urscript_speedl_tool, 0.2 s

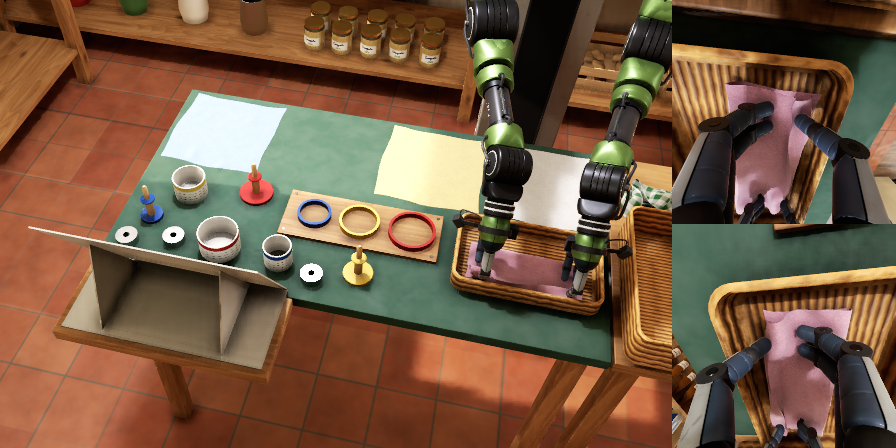R 331 1157 866, -1 100 -5, 23 5 97, 28, tips 0 -23 146, 12 22 147, -12 22 147. L 508 1156 820, -1 100 -5, -23 -5 -97, 23, tips 0 21 146, 12 -19 147, -12 -19 147. Base. Camera 1187, 1 76 65, 100 -1 0

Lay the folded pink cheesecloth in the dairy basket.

speedl(in_tool([0.000, 0.004, 0.000, 0.00, 0.00, 0.00]), a=5) # right
rq_move(221) # right
set_thumb([0.000, 0.026, 0.000]) # right
set_index([0.000, -0.029, 0.000]) # right
set_middle([0.000, -0.027, -0.001]) # right
speedl(in_tool([0.000, 0.000, 0.000, 0.00, 0.00, 0.00]), a=5) # left
rq_move(229) # left
set_thumb([0.000, -0.027, -0.001]) # left
set_index([0.000, 0.028, -0.001]) # left
set_middle([0.000, 0.026, -0.002]) # left
set_base([0.000, 0.000, 0.00])
